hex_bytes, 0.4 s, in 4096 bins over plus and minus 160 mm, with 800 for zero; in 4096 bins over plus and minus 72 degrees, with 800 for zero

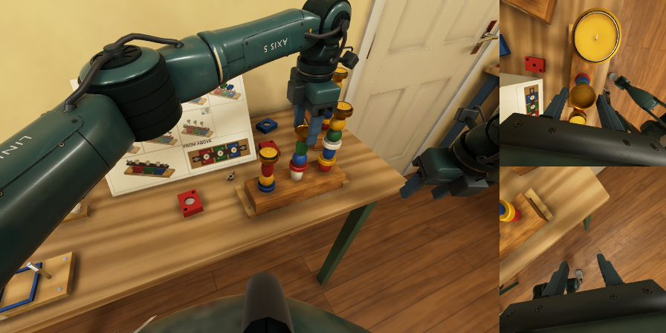R 343 361 296, 2 97 25, 100 -1 -5, 53. L 120 299 417, 2 100 0, 28 -1 -96, 53. Base. Camera 503, 0 70 72, 100 0 0

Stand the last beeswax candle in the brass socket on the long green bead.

8008008008008008008508018017B8800800800716800800800
